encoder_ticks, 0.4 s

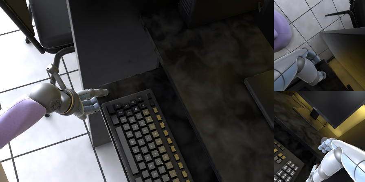R joints 41 8 -51 100 3 -93 52, 507 -33 186, 0 0 -100, 100 0 0, 83, tips 17 -11 104, 26 92 107, 7 92 107. L joints -4 0 26 91 20 -46 155, 426 428 -9, 96 14 -25, 25 4 97, 10, tips 17 -25 105, 26 -51 106, 7 -51 106. Torso joints 331. Camera 300 -84 918, 20 46 -86, 93 -36 3
2513,2138,1465,3188,2083,995,2636,83,17,-11,104,26,92,107,7,92,107,2004,2045,2341,3081,2274,1529,3807,10,17,-25,105,26,-51,106,7,-51,106,331

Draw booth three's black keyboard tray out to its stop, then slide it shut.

2515,2138,1465,3189,2083,993,2636,83,17,-11,104,26,92,107,7,92,107,2190,2071,2321,2893,2200,1542,3837,0,20,-53,94,26,-33,96,7,-41,101,330
